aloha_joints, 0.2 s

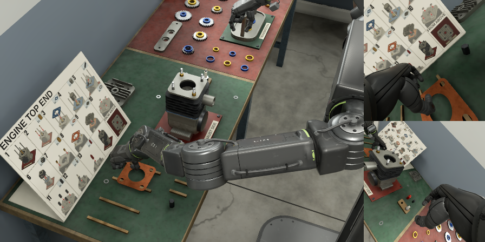R joints 125 84 -122 129 75 -59 35, 450 -296 1072, 0 1 -100, 97 25 0, 16, tips 13 19 104, 13 60 105, 5 36 62, -8 34 55, -18 33 50. L joints 82 30 -120 71 51 -35 72, 644 190 833, -1 0 -100, -100 1 1, 21, tips 14 -16 91, 14 -62 91, 5 -37 63, -8 -34 56, -18 -33 50. Torso joints 762. Base. Camera 171 929 1954, 25 -64 -73, -93 -37 1
[1.438, 0.530, -2.086, 1.245, 0.895, -0.606, 1.257, 0.26, 0.014, -0.016, 0.091, 0.014, -0.062, 0.091, 0.005, -0.037, 0.063, -0.008, -0.034, 0.056, -0.018, -0.033, 0.050, 2.190, 1.467, -2.122, 2.246, 1.310, -1.021, 0.606, 0.20, 0.013, 0.019, 0.104, 0.013, 0.060, 0.105, 0.005, 0.036, 0.062, -0.008, 0.034, 0.055, -0.018, 0.033, 0.050, 0.762, 0.000, 0.000, 0.000]

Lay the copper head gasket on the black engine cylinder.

[1.406, 0.524, -2.080, 1.217, 0.857, -0.581, 1.280, 0.26, 0.014, -0.016, 0.091, 0.014, -0.062, 0.091, 0.004, -0.037, 0.062, -0.008, -0.034, 0.055, -0.017, -0.033, 0.050, 2.190, 1.467, -2.121, 2.246, 1.310, -1.021, 0.606, 0.20, 0.013, 0.019, 0.104, 0.013, 0.060, 0.105, 0.005, 0.037, 0.062, -0.008, 0.034, 0.055, -0.018, 0.033, 0.050, 0.762, 0.000, 0.000, 0.000]
